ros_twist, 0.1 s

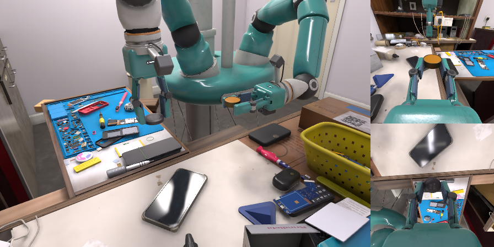R 470 -517 176, 0 1 -100, -4 -100 -1, 41. L 473 -308 137, -9 -100 0, -100 9 0, 37. Camera 904 -680 399, -77 42 -48, 50 86 -5

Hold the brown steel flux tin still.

right_twist: {linear: {x: -0.007, y: -0.146, z: -0.163}, angular: {x: 0.00, y: 0.01, z: 0.08}}
right_gripper: {position: 0.031}
left_twist: {linear: {x: 0.000, y: 0.000, z: 0.000}, angular: {x: 0.00, y: 0.00, z: 0.00}}
left_gripper: {position: 0.000}
